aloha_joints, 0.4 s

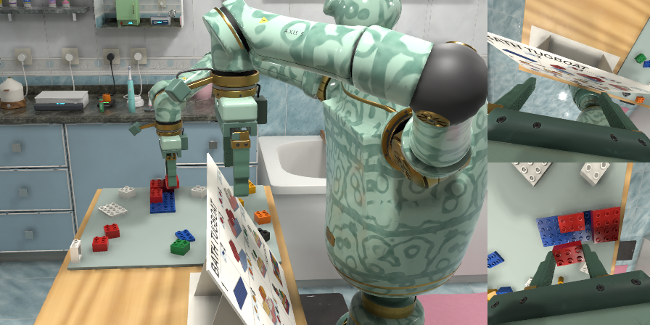R joints 114 50 -116 100 -108 89 -164, 496 -281 79, 0 0 -100, 7 -100 0, 46. L joints 158 54 -127 108 164 -117 84, 405 295 314, -1 0 -100, 0 -100 0, 110. Torso joints 315. Base. Camera 507 1061 619, -14 -93 -35, -99 15 0
[2.754, 0.937, -2.210, 1.892, 2.863, -2.044, 1.472, 1.00, 1.985, 0.876, -2.032, 1.753, -1.888, 1.547, -2.854, 0.42, 0.315, 0.000, 0.000, 0.000]

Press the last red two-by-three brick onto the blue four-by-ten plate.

[2.754, 0.936, -2.210, 1.892, 2.863, -2.044, 1.473, 1.00, 1.949, 0.879, -2.035, 1.696, -1.897, 1.519, -2.826, 0.32, 0.315, 0.000, 0.000, 0.000]
